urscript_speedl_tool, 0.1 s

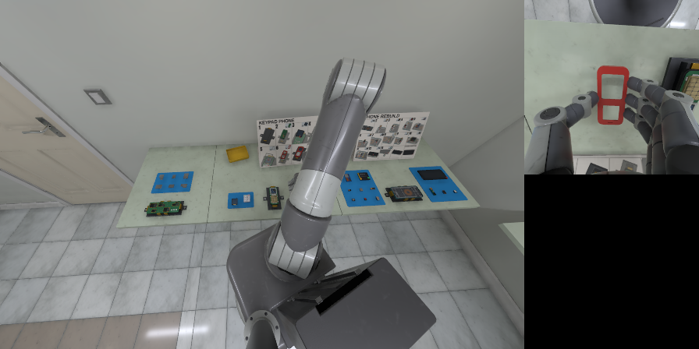R 214 854 477, 0 100 0, -100 0 -6, 42, tips 0 -33 176, 30 32 178, 0 32 178, -30 32 178. Base. Head -28 55. Camera 916, 0 82 57, 100 0 0

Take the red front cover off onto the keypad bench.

speedl(in_tool([-0.002, 0.004, 0.080, 0.00, 0.00, 0.00]), a=5)
rq_move(209)
set_thumb([0.000, 0.000, 0.000])
set_index([0.000, 0.000, 0.000])
set_middle([0.000, 0.000, 0.000])
set_ring([0.000, 0.000, 0.000])
set_base([0.000, 0.000, 0.00])
set_head([0.00, 0.00])
